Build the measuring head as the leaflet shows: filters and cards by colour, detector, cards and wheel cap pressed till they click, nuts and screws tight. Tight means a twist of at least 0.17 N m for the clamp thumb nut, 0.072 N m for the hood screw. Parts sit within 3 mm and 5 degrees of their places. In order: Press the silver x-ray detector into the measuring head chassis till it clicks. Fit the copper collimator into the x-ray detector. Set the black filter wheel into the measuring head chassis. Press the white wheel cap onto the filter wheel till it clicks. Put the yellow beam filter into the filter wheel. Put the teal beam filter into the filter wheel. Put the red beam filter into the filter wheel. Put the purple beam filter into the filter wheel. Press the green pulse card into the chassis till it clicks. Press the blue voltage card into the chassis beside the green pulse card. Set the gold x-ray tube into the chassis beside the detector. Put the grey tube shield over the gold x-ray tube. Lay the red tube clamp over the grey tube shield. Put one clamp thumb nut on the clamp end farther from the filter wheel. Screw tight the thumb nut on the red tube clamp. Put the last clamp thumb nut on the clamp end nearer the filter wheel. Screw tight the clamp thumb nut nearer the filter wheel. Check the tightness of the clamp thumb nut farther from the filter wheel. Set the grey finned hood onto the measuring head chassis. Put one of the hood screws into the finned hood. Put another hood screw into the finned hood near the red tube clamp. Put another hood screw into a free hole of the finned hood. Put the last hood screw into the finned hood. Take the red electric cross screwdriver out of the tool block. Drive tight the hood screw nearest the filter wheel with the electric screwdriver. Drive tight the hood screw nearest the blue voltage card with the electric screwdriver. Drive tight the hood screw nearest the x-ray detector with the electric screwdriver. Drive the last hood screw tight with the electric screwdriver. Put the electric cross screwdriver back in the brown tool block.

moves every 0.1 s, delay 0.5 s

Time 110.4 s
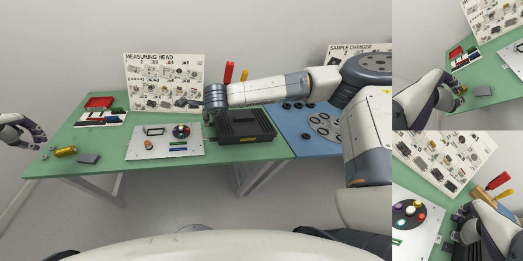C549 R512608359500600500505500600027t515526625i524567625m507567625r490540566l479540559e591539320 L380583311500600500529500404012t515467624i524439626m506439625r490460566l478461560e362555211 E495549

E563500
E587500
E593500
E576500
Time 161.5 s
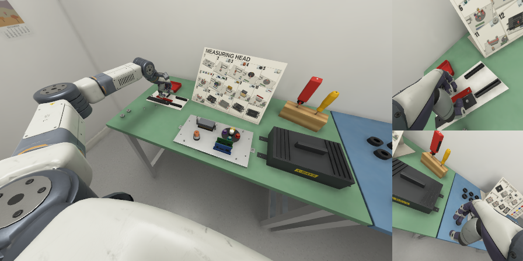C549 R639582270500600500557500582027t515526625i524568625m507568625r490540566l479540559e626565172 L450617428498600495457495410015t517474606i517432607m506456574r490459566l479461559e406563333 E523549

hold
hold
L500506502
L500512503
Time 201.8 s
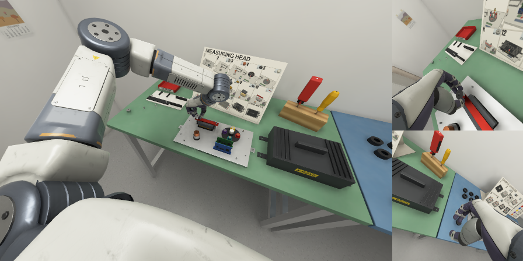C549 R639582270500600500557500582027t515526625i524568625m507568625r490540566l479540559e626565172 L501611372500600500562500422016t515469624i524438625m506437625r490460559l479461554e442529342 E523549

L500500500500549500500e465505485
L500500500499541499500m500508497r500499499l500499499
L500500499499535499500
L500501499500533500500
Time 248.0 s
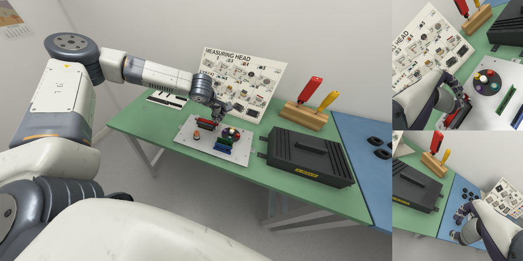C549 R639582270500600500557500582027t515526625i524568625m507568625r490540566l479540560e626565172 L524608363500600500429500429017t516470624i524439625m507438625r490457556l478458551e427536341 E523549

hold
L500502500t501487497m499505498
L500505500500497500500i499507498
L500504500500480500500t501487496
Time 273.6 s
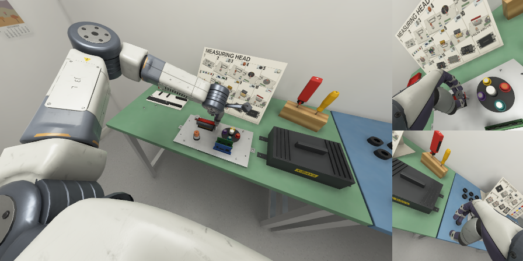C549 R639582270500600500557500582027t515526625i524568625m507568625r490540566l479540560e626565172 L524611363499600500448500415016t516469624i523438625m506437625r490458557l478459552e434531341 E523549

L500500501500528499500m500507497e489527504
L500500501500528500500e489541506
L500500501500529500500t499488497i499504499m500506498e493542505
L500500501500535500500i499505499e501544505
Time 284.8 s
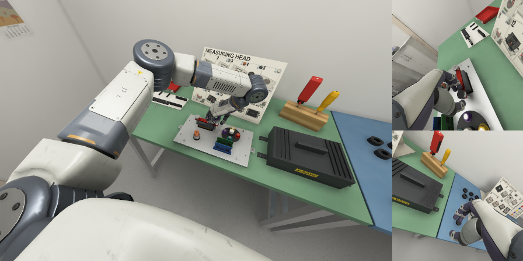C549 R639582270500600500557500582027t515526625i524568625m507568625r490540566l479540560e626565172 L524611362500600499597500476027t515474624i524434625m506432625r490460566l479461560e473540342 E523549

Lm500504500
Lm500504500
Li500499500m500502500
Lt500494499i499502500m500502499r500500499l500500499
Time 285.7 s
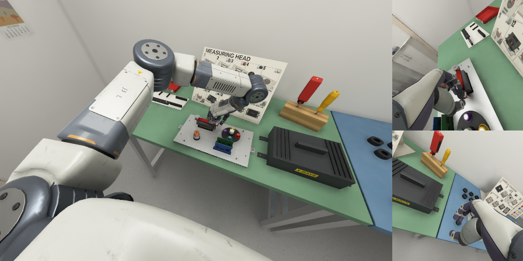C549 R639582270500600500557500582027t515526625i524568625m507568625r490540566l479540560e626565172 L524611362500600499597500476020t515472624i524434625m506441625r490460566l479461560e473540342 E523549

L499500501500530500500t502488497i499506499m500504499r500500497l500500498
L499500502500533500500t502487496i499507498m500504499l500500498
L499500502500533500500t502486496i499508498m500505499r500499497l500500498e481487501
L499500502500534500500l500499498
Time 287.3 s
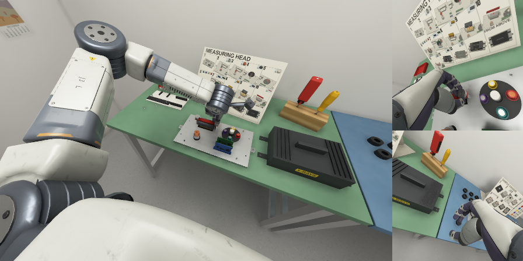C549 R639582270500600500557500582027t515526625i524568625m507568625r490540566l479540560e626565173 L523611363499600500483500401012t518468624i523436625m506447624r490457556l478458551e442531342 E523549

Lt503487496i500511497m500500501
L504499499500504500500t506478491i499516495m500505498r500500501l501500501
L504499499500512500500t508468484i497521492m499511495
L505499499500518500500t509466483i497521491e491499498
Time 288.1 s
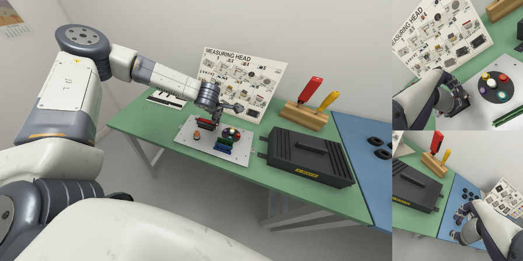C549 R639582270500600500557500582027t515526625i524568625m507568625r490540566l479540560e626565172 L523611364499600501453500412004t511464622i523437625m505451621r490457556l478458551e433533341 E523549

L506503491498520500500
L505504491498516500500t507474488i498514495m498513494
L504504491499509499500t507478491i500512496m498511495r500500501
L504505491l500501501
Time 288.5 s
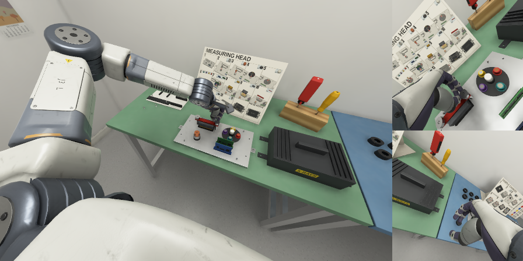C549 R639582269500600500557500582027t515526625i524568625m507568625r490540566l479540560e626565172 L523610365500600501431501427000t512457620i524442624m507449623r490457556l478458551e430532340 E523549

Lt506477489
Lt507475488i499510496m499511494
Lt507479490i500507497m499508495r500501501l500500501
Lt505495497i501497500m500495499r500502504l501501503
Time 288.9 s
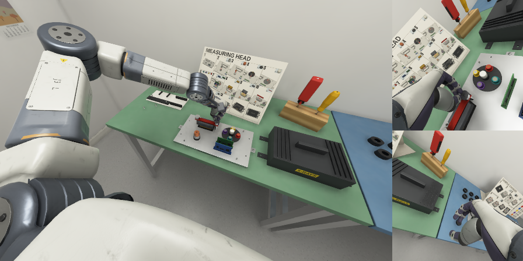C549 R639582270500600500557500582027t515526625i524568625m507568625r490540566l479540560e626565172 L524609365500600502418501443000t512458622i522446624m506451623r490457556l478458551e427532339 E523549

Lt504514502i502485502m501486501l500501503
Lt504520502i502481502m501481502r500501506l501502505
Lt506523503i502479503m500482502r500501505
Lt509522502i500491500m500489501r500501504l501501504
Lt509520502i500498500r500500502l500500502
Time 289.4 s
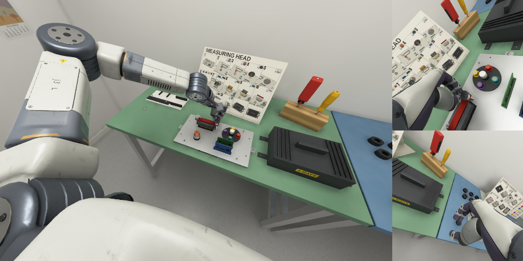C549 R639582270500600500557500582027t515526625i524568625m507568625r490540566l479540560e626565172 L524609365501600502418502443000t511459622i522446623m506448623r490459560l478460554e427532339 E523549

Lt503506500i500501500
Lt498496500
Lt497493500i500501500
hold
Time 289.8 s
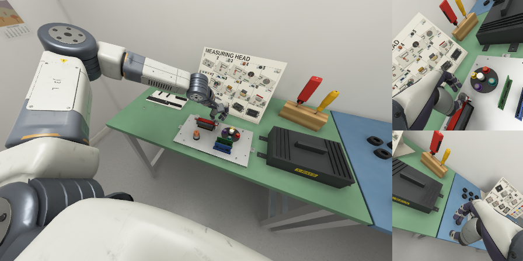C549 R639582270500600500557500582027t515526625i524568625m507568625r490540566l479540560e626565173 L525611363500600501417501444040t516482624i524425625m506428625r490460565l479461559e427532340 E523549

hold
hold
hold
hold
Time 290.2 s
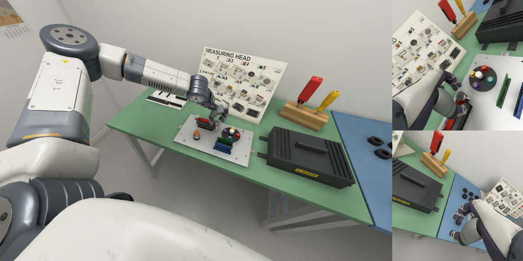C549 R639582270500600500557500582027t515526625i524568625m507568625r490540566l479540560e626565173 L525611363500600501417501444039t515481624i524427625m506427625r490460566l479461560e428532340 E523549

hold
L499500499
L498500498
L498500498500490501500e501506502
L499500499499473501500
L501500500500461500500
L502500500501456499500
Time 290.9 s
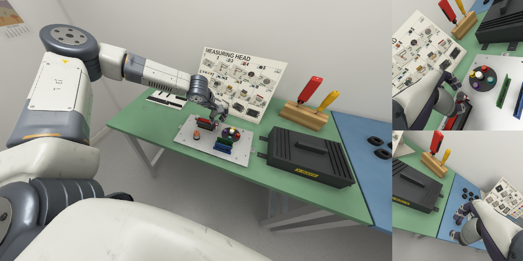C549 R639582270500600500557500582027t515526625i524568625m507568625r490540566l479540560e626565173 L525611363500600500417501444038t515480624i524427625m506427625r490460566l479461560e427532340 E523549

L501500500501456500500
L500500500500456500500e539498505
L499500500500466500500
L497500500500483501500
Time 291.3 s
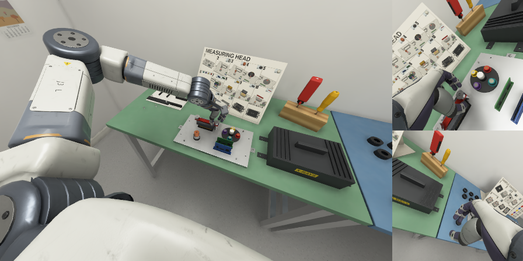C549 R639582270500600500557500582027t515526625i524568625m507568625r490540566l479540560e626565172 L524611363499600499434499425038t515480624i524427625m506427625r490460566l479461560e431535341 E523549

L496501500
hold
Lt500496500i500505500m500505500
hold
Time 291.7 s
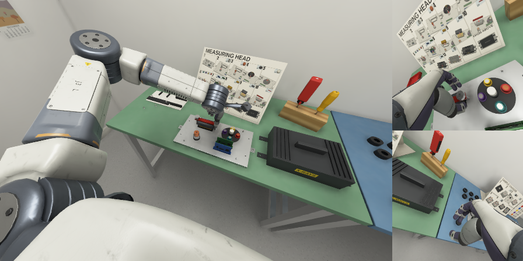C549 R639582270500600500557500582027t515526625i524568625m507568625r490540566l479540560e626565172 L524611363501600500492500400038t515480624i524427625m506427625r490460566l479461560e444535343 E523549

Lt500496500i500505500m500505500
Lt500496500i500505500m500505500
Lt500496500i500505500m500505500
Lt500496500i500506500m500505500
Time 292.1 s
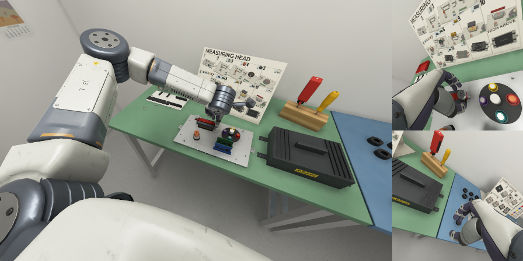C549 R639582270500600500557500582027t515526625i524568625m507568625r490540566l479540560e626565172 L523611363500600500500500400036t515479624i524428625m506428625r490460566l479461560e445535343 E523549

Lt500496500i500506500m500505500
Lt500496500i500501500m500505500
Lt499500500m500506500
Lt500501500m500506500
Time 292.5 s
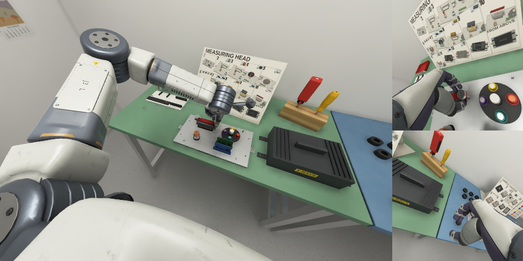C549 R639582270500600500557500582027t515526625i524568625m507568625r490540566l479540560e626565172 L523611363500600500500500400024t515474624i524435626m506435626r490460566l479461560e445535344 E523549

Lt500495499i499505499m500502499
Lt501488497i499508498m500504497r500500498l500499498
Lt502482495i498510497m499507495r500500497l501500497
Lt502485495m499507496l501500497
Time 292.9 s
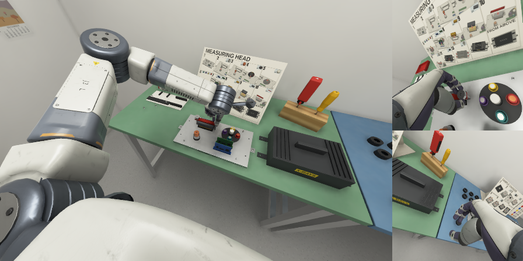C549 R639582270500600500557500582027t515526625i524568625m507568625r490540566l479540560e626565172 L523611363500600500500500400018t515472625i524436626m506441626r490460566l479461560e445535343 E523549

L500499499500501500500r500500497l501499497
L501499500500508500500t502486496i498510497m500505498r500500497l501500498
L501499500500515500500r500500497l500500498
L501499500500518499500t501484495i499511496r500500497l500500498
L501500501500519500500i499512496l500500498
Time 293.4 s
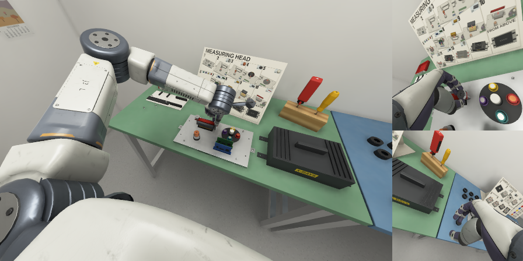C549 R639582270500600500557500582027t515526625i524568625m507568625r490540566l479540560e626565172 L523611363500600500500500400014t515469624i524438626m506443624r490460563l479461557e445535343 E523549

L501499501500519500500i498513496r500499497l500499498e484498497
L502499500500518500500t498483495
L502499500500512499500
Lt495483495m500502500r499499499l500499499
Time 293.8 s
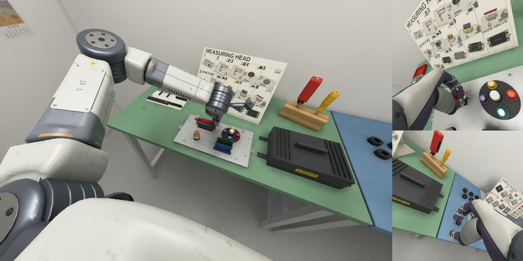C549 R639582270500600500557500582027t515526625i524568625m507568625r490540566l479540560e626565172 L523611363500600500483500401014t517469624i524437626m505444624r490460560l479460554e440535343 E523549

hold
hold
L502500500500508500500t495479492i499516494m500503498r500499499
L503500500500516500500t497467485i498521491m500509495r500499500
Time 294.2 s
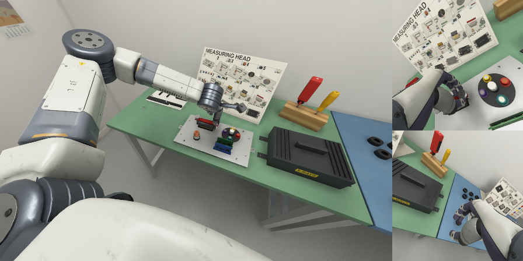C549 R639582270500600500557500582027t515526625i524568625m507568625r490540566l479540560e626565172 L523611363499600500462500408014t519470624i523437626m506445624r491459557l479460552e434535342 E523549

L503500500500519500500t498461481i497524490m500511494
L503500500500520500500r500499500
L504500500500520500500e492497497
L505500499500520500500
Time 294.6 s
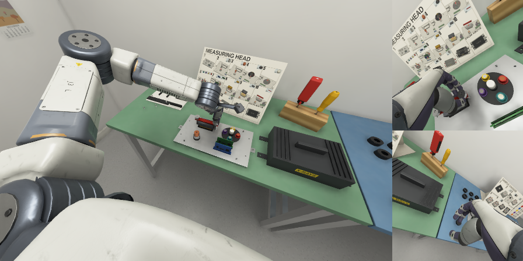C549 R639582270500600500557500582027t515526625i524568625m507568625r490540566l479540560e626565172 L523611363500600500456500410014t518470624i523437626m505445624r490458556l478459551e433535342 E523549

L505500496499519500500t512475487i492522491m499512493
L501500495499517500500t511481491i494517493m498518491r500500499
L499500495499512500500i496517493
Lt512481490i498519492m498520490
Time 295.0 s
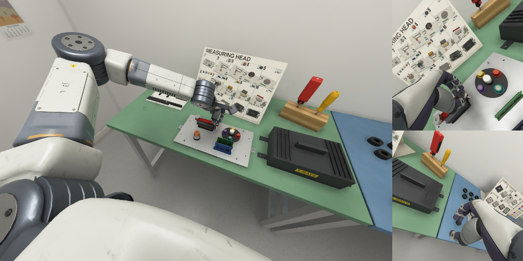C549 R639582270500600500557500582027t515526625i524568625m507568625r490540566l479540560e626565172 L523611364500600501436500423006t509465622i528439625m506448623r490457556l478459551e429536341 E523549

Lt511480489i496520491m498521488
Li498521491
Lt511480490
Lt510491496i498511495m499513492r500501502l500500501
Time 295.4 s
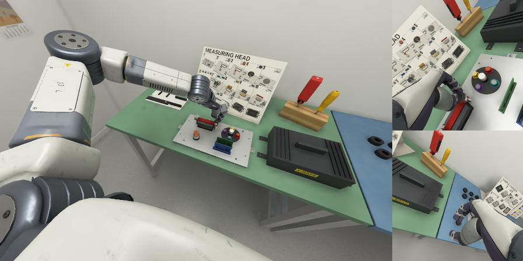C549 R639582270500600500557500582027t515526625i524568625m507568625r490540566l479540560e626565172 L525611364500600501418500442000t507449617i523445625m507445625r490457556l478459551e427535340 E523549

Lt506514505i501492500m500496498r500502506l500501503
Lt504530506i502481501m501486499l501502507
Lt504534507i500484500m501485499l500501504
Lt505539507i500487500r500502504
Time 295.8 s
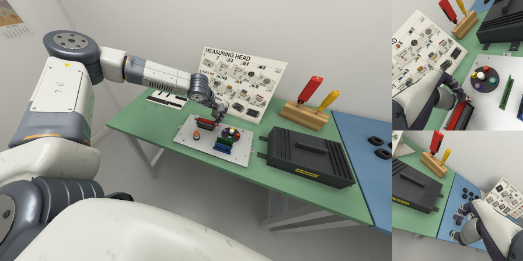C549 R639582270499600500557500582027t515526625i524568625m507568625r490540566l479540560e625565172 L525610364500600501417501444000t509448618i522447625m506444626r490457556l478459551e427535340 E523549

Lt506534504i500495500l500500502
Lt506529502r500500502
L499502501t501502500r500499501
Lt498490500r500499501l500500501
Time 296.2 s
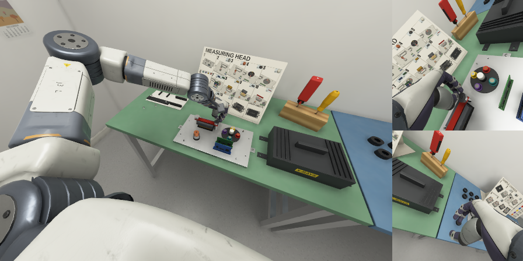C549 R639582270500600500557500582027t515526625i524568625m507568625r490540566l479540560e626565172 L526609364501600501417501444013t512460620i524432625m506432625r490459562l479460557e427535340 E523549

Lt498487500
Lr500500501
hold
hold
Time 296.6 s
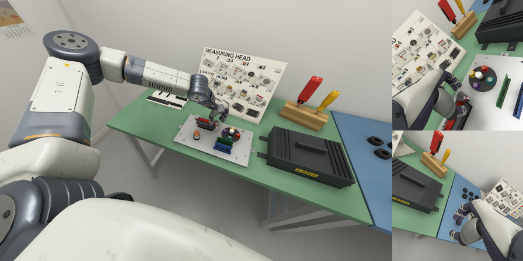C549 R639582270500600500557500582027t515526625i524568625m507568625r490540566l479540560e626565172 L525611363500600500417500444051t518493624i524427625m506427625r490460565l478460558e427535340 E523549

hold
Lt499500500
hold
hold
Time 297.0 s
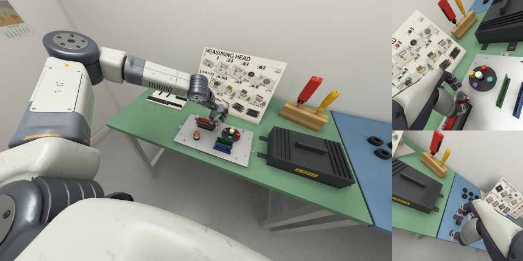C549 R639582270500600500557500582027t515526625i524568625m507568625r490540566l479540560e626565173 L525611363500600500417500444038t516480624i524427625m506427625r490460566l478460559e427535340 E523549

hold
hold
hold
hold
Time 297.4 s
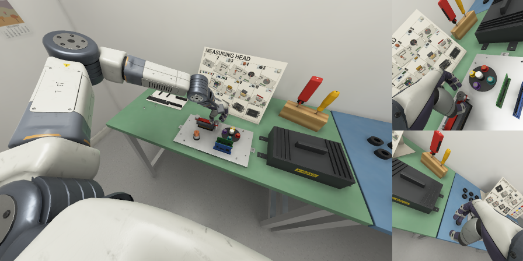C549 R639582270500600500557500582027t515526625i524568625m507568625r490540566l479540560e626565173 L525611363500600500417500444038t515480624i524427625m506427625r490460566l478460559e427535340 E523549

L499500499
L498500497500497500500
L499500498500482500500e502510503
L500500500500466500500
L500501500500457500500
L501500500501455500500
L501500500501456500500e538497506
L500500500500459500500
L498499500500474500500
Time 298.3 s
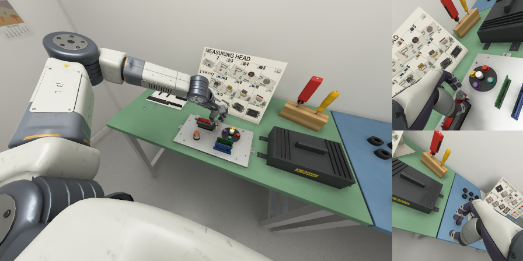C549 R639582270500600500557500582027t515526625i524568625m507568625r490540566l479540560e626565173 L524611363500600500428499430038t515480624i524427625m506427625r490460566l478460559e428538341 E523549

L497500500500490501500
hold
hold
hold
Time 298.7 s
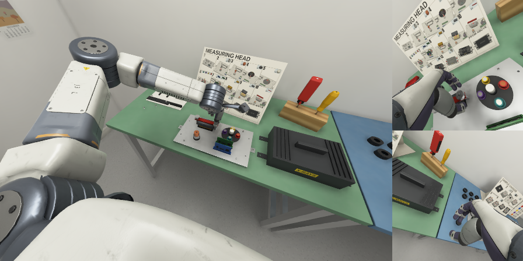C549 R639582270500600500557500582027t515526625i524568625m507568625r490540566l479540560e626565173 L524611363500600500484500401038t515480624i524427625m506427625r490460566l478460559e442538344 E523549

L500500500t500496500i500505500m500504500
hold
Lt500496500i500505500m500504500
Lt500496500i500505500m500505500
